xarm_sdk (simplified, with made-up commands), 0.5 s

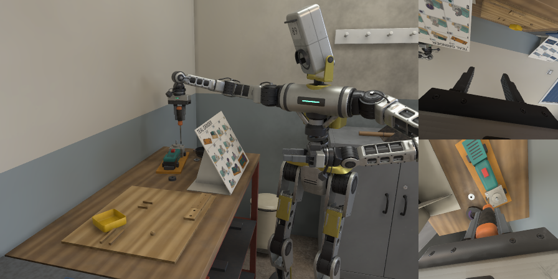R 215 -657 227, 1 1 -100, 36 -93 -1, 29. L 409 46 216, 50 -87 0, 87 50 0, 60. Base. Camera 1433 539 584, -74 -61 -27, -63 77 -1
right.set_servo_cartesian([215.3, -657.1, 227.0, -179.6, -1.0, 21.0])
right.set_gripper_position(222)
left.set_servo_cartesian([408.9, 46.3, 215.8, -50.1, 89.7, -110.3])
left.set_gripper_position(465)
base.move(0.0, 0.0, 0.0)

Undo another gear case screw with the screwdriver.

right.set_servo_cartesian([203.3, -664.6, 226.6, -179.9, -1.0, -41.8])
right.set_gripper_position(0)
left.set_servo_cartesian([409.0, 46.4, 215.7, -51.0, 89.7, -111.2])
